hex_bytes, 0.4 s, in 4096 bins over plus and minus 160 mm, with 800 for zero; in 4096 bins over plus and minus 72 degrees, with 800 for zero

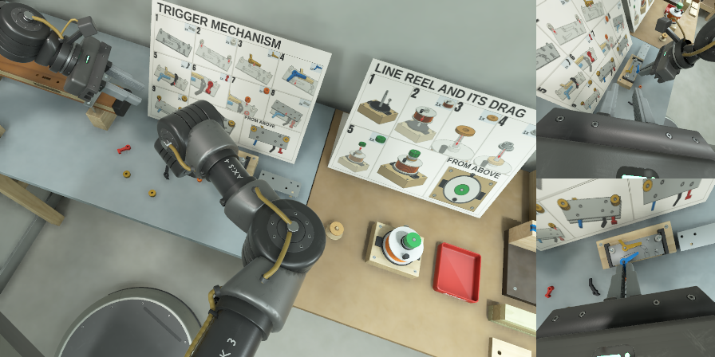R -73 756 383, 14 91 39, 94 0 -34, 4. L -217 617 460, 76 65 -4, -5 0 -100, 26. Base. Camera 843, 8 91 41, 100 -9 0

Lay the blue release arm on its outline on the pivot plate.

8067AB8957B180A89AFFF800800800800800800C2C800800800
